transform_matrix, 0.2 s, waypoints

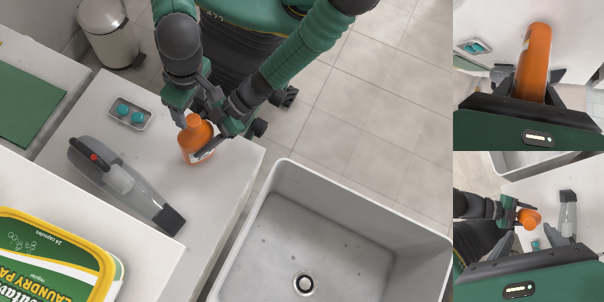R 520 132 309, 0 1 -100, 100 2 0, 72. L 533 130 119, 72 -39 -58, 48 88 0, 61. Camera 791 372 1065, -29 -15 -95, -52 85 2
right matrix: -0.021 1.000 0.000 0.520 1.000 0.021 0.009 0.132 0.009 0.000 -1.000 0.309; gripper: 0.072
left matrix: -0.511 0.476 0.716 0.533 0.273 0.879 -0.390 0.130 -0.815 -0.004 -0.580 0.119; gripper: 0.061

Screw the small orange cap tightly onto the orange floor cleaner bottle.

right matrix: -0.020 1.000 -0.002 0.519 1.000 0.020 0.006 0.131 0.006 -0.002 -1.000 0.331
left matrix: -0.516 0.439 0.735 0.554 0.256 0.898 -0.357 0.161 -0.818 0.004 -0.576 0.126; gripper: 0.051
